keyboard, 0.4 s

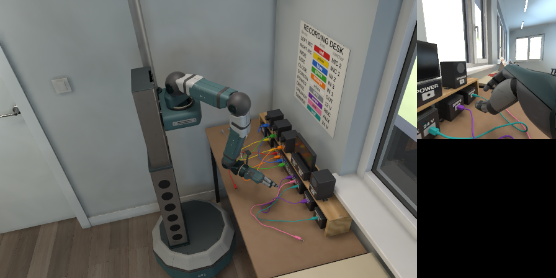R 210 1075 1039, 82 56 -8, 20 -42 -88, 17, tips 15 24 125, 15 69 125, 6 44 74. Base. Camera 1219, -5 60 80, 100 9 0

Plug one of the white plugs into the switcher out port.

> a14 r28 w83 i4 q7 j1
